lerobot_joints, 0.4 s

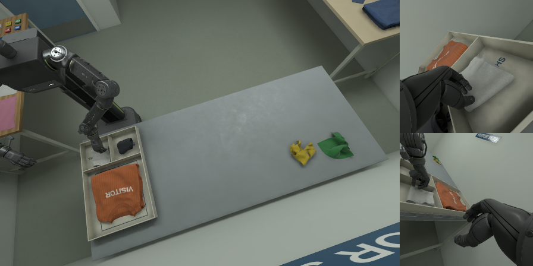R joints 74 70 -97 116 71 -14 5, 501 -180 201, 25 27 -93, 63 68 37, 41, tips 13 12 105, 18 65 105, 4 66 106, -10 66 102, -24 67 92. L joints 78 43 -121 110 22 -53 96, 479 151 49, -2 0 -100, -99 10 2, 12, tips 13 -27 104, 18 -52 106, 4 -51 105, -11 -52 102, -23 -54 92. Torso joints 800. Base. Camera 1002 782 1187, -36 3 -93, 27 96 -7
{"right_j1.pos": 74.5, "right_j2.pos": 70.1, "right_j3.pos": -96.8, "right_j4.pos": 115.8, "right_j5.pos": 70.8, "right_j6.pos": -14.4, "right_j7.pos": 5.0, "right_grip.pos": 50, "right_thumb_x.pos": 12.7, "right_thumb_y.pos": 12.5, "right_thumb_z.pos": 104.9, "right_index_x.pos": 17.5, "right_index_y.pos": 65.3, "right_index_z.pos": 105.2, "right_middle_x.pos": 3.8, "right_middle_y.pos": 66.2, "right_middle_z.pos": 105.5, "right_ring_x.pos": -10.2, "right_ring_y.pos": 66.1, "right_ring_z.pos": 102.5, "right_little_x.pos": -23.6, "right_little_y.pos": 67.1, "right_little_z.pos": 92.1, "left_j1.pos": 77.9, "left_j2.pos": 42.9, "left_j3.pos": -120.6, "left_j4.pos": 109.6, "left_j5.pos": 21.7, "left_j6.pos": -53.2, "left_j7.pos": 96.0, "left_grip.pos": 15, "left_thumb_x.pos": 12.7, "left_thumb_y.pos": -27.0, "left_thumb_z.pos": 104.2, "left_index_x.pos": 17.9, "left_index_y.pos": -51.8, "left_index_z.pos": 105.5, "left_middle_x.pos": 3.5, "left_middle_y.pos": -51.1, "left_middle_z.pos": 104.9, "left_ring_x.pos": -10.9, "left_ring_y.pos": -51.7, "left_ring_z.pos": 102.3, "left_little_x.pos": -23.3, "left_little_y.pos": -53.7, "left_little_z.pos": 92.2, "t1.pos": 799.5, "forward.pos": 0.0, "left.pos": 0.0, "turn_left.pos": 0.0}

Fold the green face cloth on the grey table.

{"right_j1.pos": 74.5, "right_j2.pos": 70.2, "right_j3.pos": -96.8, "right_j4.pos": 115.9, "right_j5.pos": 70.8, "right_j6.pos": -14.4, "right_j7.pos": 5.0, "right_grip.pos": 51, "right_thumb_x.pos": 13.2, "right_thumb_y.pos": 11.8, "right_thumb_z.pos": 104.3, "right_index_x.pos": 17.6, "right_index_y.pos": 65.1, "right_index_z.pos": 105.2, "right_middle_x.pos": 3.8, "right_middle_y.pos": 66.2, "right_middle_z.pos": 105.5, "right_ring_x.pos": -10.2, "right_ring_y.pos": 66.2, "right_ring_z.pos": 102.4, "right_little_x.pos": -23.6, "right_little_y.pos": 67.3, "right_little_z.pos": 92.1, "left_j1.pos": 73.4, "left_j2.pos": 41.7, "left_j3.pos": -120.0, "left_j4.pos": 106.1, "left_j5.pos": 16.6, "left_j6.pos": -52.3, "left_j7.pos": 98.2, "left_grip.pos": 15, "left_thumb_x.pos": 13.0, "left_thumb_y.pos": -26.5, "left_thumb_z.pos": 104.7, "left_index_x.pos": 17.9, "left_index_y.pos": -51.9, "left_index_z.pos": 105.6, "left_middle_x.pos": 3.6, "left_middle_y.pos": -51.2, "left_middle_z.pos": 105.0, "left_ring_x.pos": -11.0, "left_ring_y.pos": -51.6, "left_ring_z.pos": 102.3, "left_little_x.pos": -23.2, "left_little_y.pos": -53.6, "left_little_z.pos": 92.2, "t1.pos": 799.5, "forward.pos": 0.0, "left.pos": -0.1, "turn_left.pos": 0.0}
